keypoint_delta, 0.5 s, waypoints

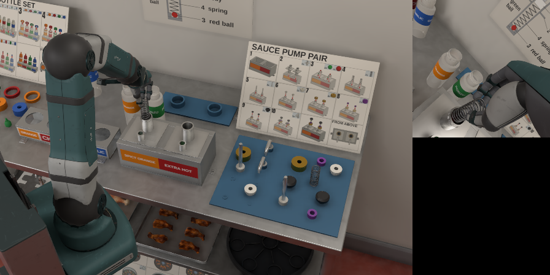R -229 1121 1274, 0 100 0, 22 0 97, 19, tips 15 29 124, 22 63 125, 4 64 125. Base. Camera 1350, -2 71 70, 100 3 0

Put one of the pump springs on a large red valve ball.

R500538500503500513497500485t500509498i499495499m501496498 B500500500
